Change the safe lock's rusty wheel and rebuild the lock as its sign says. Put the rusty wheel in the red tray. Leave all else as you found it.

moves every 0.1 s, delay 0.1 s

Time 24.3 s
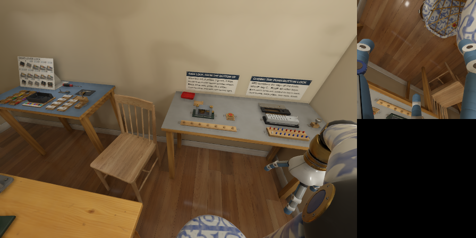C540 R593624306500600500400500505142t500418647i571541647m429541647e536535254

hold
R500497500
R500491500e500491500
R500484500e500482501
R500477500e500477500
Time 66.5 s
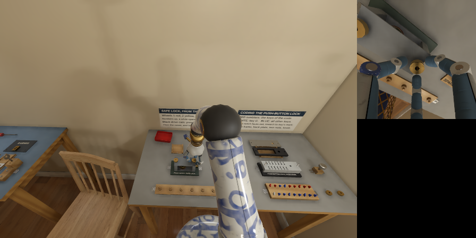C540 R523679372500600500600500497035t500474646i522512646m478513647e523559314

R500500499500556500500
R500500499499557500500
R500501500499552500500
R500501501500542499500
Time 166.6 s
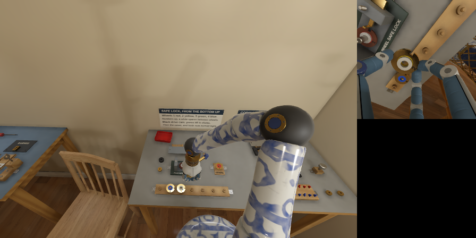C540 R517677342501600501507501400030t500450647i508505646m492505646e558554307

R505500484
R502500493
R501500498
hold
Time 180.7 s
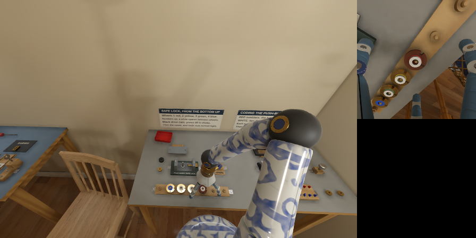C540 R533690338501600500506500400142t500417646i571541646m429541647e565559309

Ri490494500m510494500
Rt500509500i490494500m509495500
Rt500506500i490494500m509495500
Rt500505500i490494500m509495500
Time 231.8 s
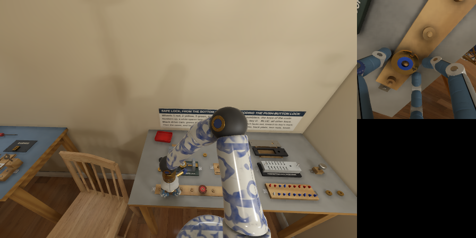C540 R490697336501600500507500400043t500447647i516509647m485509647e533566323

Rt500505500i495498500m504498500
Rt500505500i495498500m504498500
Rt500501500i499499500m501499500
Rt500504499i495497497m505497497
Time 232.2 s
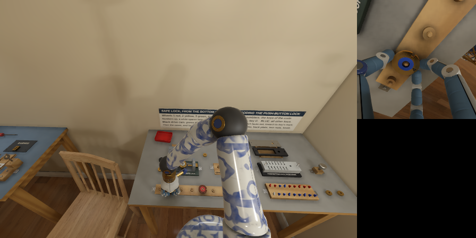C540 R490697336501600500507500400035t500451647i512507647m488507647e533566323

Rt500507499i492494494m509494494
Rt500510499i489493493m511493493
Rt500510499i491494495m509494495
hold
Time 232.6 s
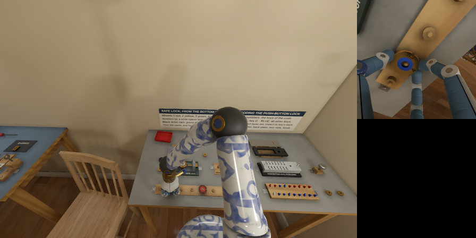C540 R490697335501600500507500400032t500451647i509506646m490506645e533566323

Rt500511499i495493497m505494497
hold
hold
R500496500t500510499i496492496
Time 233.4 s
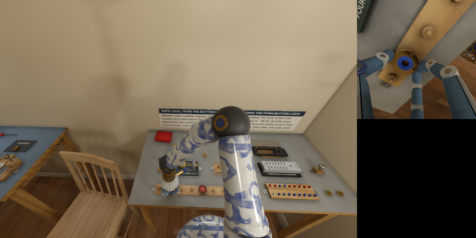C540 R490693335501600500507500400030t500451647i508506645m492506645e534564321

R503471503
R505475508
R508479512
R512486516
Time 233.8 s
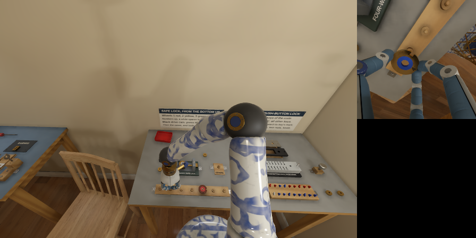C540 R491682337501600500507500400030t500450647i508505645m492505645e540558316

R515491520i498492497m503494497
R519495527
R522499531
R523500533
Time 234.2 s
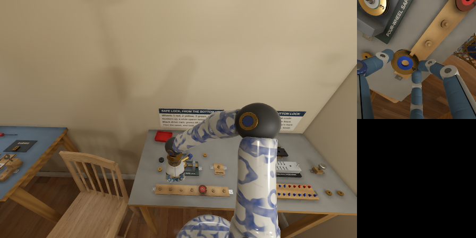C540 R498677346501600500507500400030t500450647i508505646m492505645e547558315

R521500530500501500500
R516500522m501494498
R510500514
R505499507
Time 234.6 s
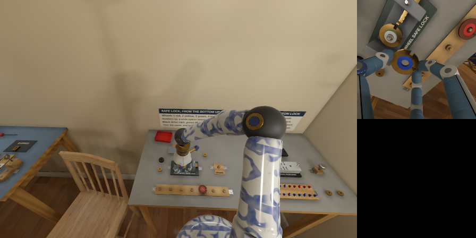C540 R506677357501600499506499400030t500450647i509505646m492505645e553562318

hold
hold
hold
R500501503
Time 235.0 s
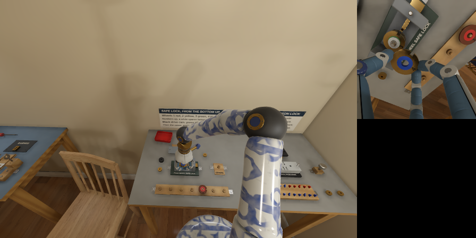C540 R508677359501600499506499400030t500450647i508505646m491505645e554563318

R500502508
R500504514
R500506518
R500510516
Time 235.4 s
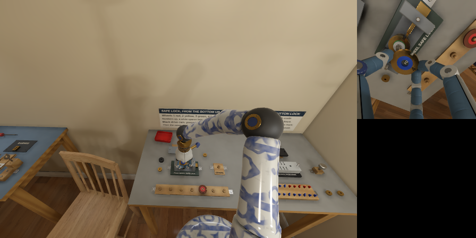C540 R508678363501600499506499400030t500450647i508505646m491505645e554565320

R500513511501500500500
R500512505
R500509501
R500505500
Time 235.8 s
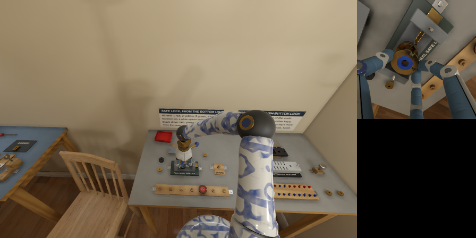C540 R508684368501600500506500400030t500450647i508505646m491505645e553570324

hold
hold
hold
R500501500
R500503500
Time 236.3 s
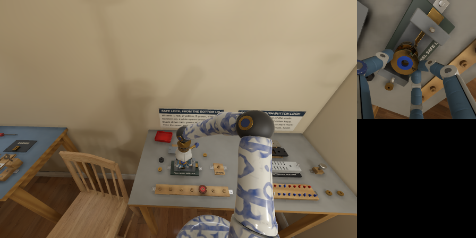C540 R508685368501600500506500400030t500450647i508505646m491505645e553570325

R500505500
R500505500
R500505500
R500505499
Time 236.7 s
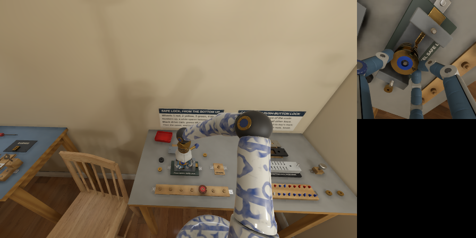C540 R508686368501600500506500400030t500450647i508505646m491505645e552571325

R500505499
R500505500
R500504500
hold
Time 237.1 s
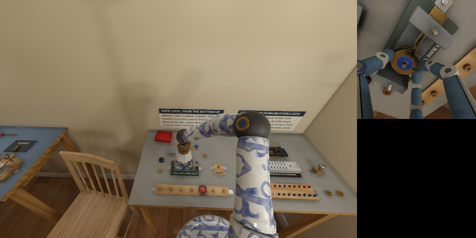C540 R508689368501600500506500400030t500450647i508505646m491505645e552573326

R500499500
hold
R500500500
hold
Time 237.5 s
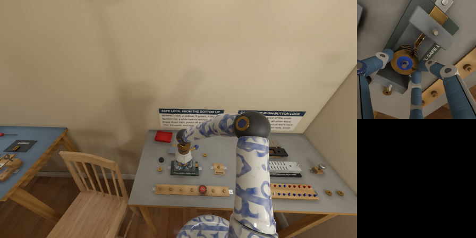C540 R508689368501600500506500400030t500450647i508505645m491505645e552573326

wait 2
Rt500492500i503501500m497501500
hold
Rt500491500m498502500
Rt500494500i502502500m498502500
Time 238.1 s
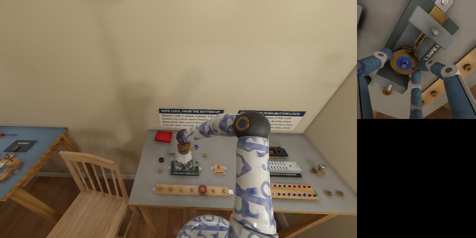C540 R508689368501600500506500400034t500447647i509505645m490505645e552573326

Rt500499500i502502500m498502500
Ri502502500m497502500
Rt500502500i503502501m496502501
Ri504502501m496503501
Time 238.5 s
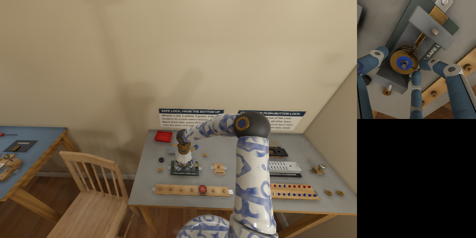C540 R508689368501600500506500400043t500441647i512508645m487507645e552573326

Ri504502501m496503501
Ri504502501m497502501
hold
hold
R500494500t500508500i508504500m493504500
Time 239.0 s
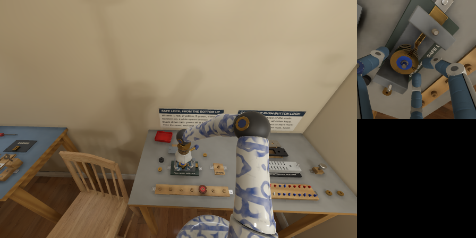C540 R508689368501600500506500400049t500442647i517510647m483510646e552573326

R500486500t500513500
R500477500t500513500
R498473501t500512500
R492478505t500512500i501501500
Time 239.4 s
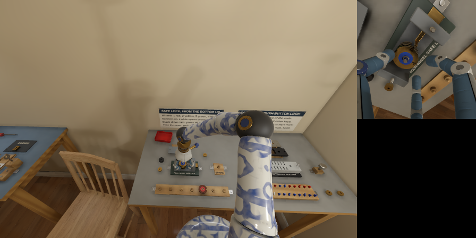C540 R508684368501600500506500400052t500453647i524513647m477514646e553570324

R483486509500499500500t500513500
R471494515499495500500t500503500i499500500m501499500
R463498521499491500500t500503498i494497498m505497498
R457500524500487500500t500503499i501500500m499500500
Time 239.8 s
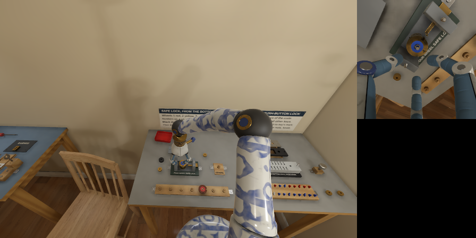C540 R500677372501600500509500400044t500466647i525514647m476514646e549570325

R455501524501485500500i498498499m502499499
R460502521501486500500t500508498i493496497m507496497
R467504518501488501500t500512497i486492494m514492494
R476509514501490501500t500512496i487493494m513492494
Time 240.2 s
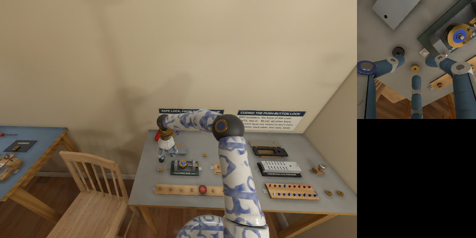C540 R483677382502600499529499404036t500470646i521512645m479512645e537581333

R482516511501491500500t500497502i508505503m492505503
R488523507501491500500
R493527503500491500500
R498524501m494503502
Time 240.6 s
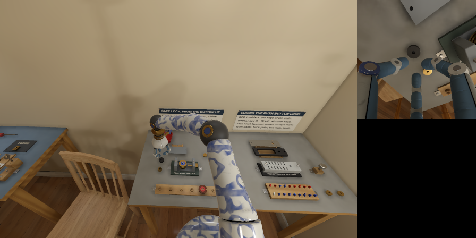C540 R474684387502600500542499409031t500474645i519511645m481511644e529590336

R500517501501498501500
R500509500
hold
hold
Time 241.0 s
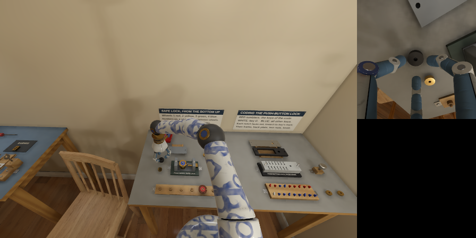C540 R474691387501600500547500412040t500471646i524514646m476514646e528595338

hold
R500504500
R500508501
R500513501
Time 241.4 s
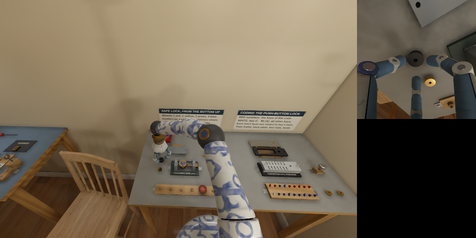C540 R474693387501600500547500412040t500471646i524514646m475514646e528595338

R500515500500501499500
R500513500
R500509500
hold
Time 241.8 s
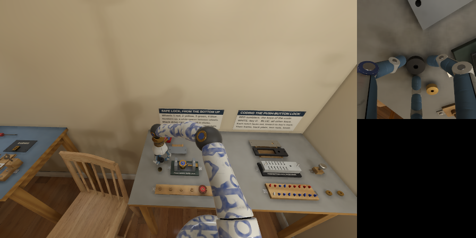C540 R474698387502600500546499411041t500471646i524514646m475514646e526599339

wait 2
R500500500t500504500i496498500m504498500
hold
Rt500504500
Rt500504500i496498500m504498500
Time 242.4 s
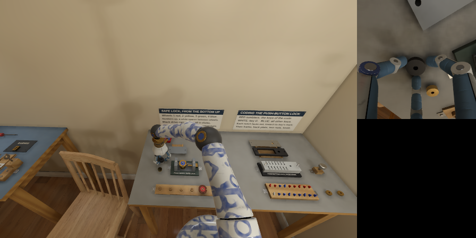C540 R474699387502600500546499411035t500474646i522513646m478513646e526599339

Rt500504500i496498500m504498500
Rt500504500i496498500
Rt500502499i498498499m503499499
Rt500507497i492494496m509495496
Rt500511495i486491492m515491492
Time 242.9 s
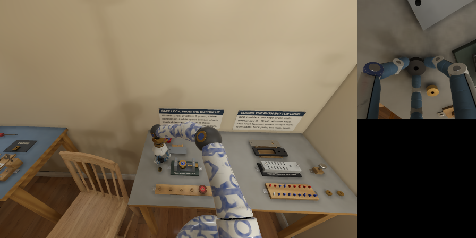C540 R474699387502600500546499411030t500477647i519512647m480512647e526599339

Rt500513495i484491492m516491492
R500496500
R500490500t500512495m514491493
R500480500
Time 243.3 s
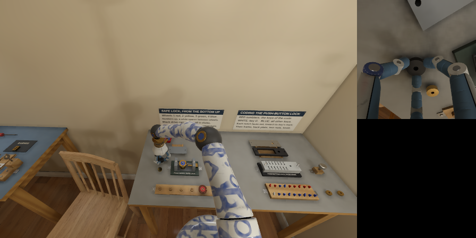C540 R474698387502600500546499411027t500478646i518511646m482511646e526599339

R500468500
R502463499499500500500e509482495
R505466497
R512474496
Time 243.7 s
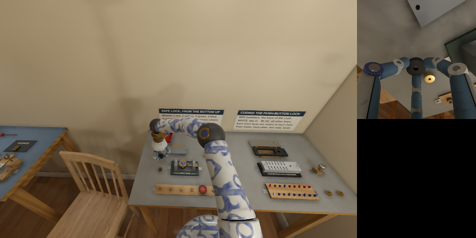C540 R474687387502600500546500411027t500478646i518511646m481511646e528592337

R517480493
R525488490
R534494487
R540498484
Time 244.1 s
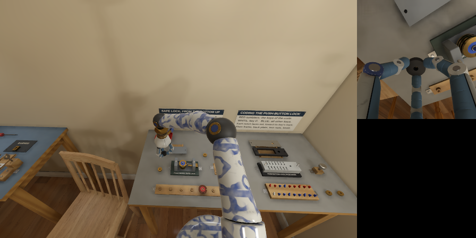C540 R481678384502600500546499411027t500478646i518511646m481511646e536584334

R542499483
R537499485499499500500
R526500490
R514500495
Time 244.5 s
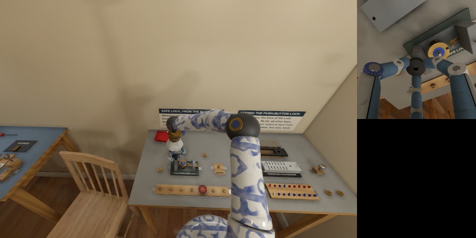C540 R496677378501600500546499411027t500478646i518511646m481511646e549576329

R506500498500500500500
hold
hold
hold
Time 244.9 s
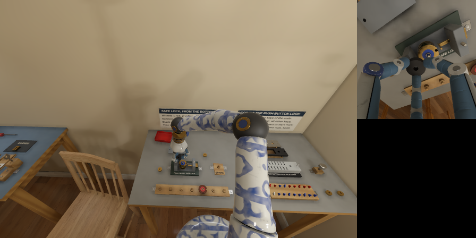C540 R501677376501600500547499412027t500478646i518511646m481511646e552574327

R504501498
R509503496
R514506494
R516509494
R511511495
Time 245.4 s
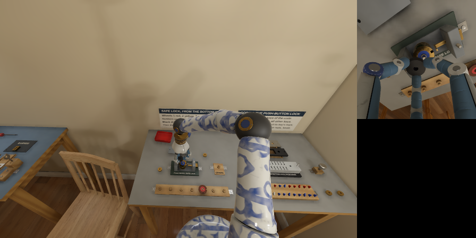C540 R505679374501600500547499412027t500478646i518511646m481511646e554574327

R505511498500500499500
R501507500
Rt500512494i486490493m514490493
hold
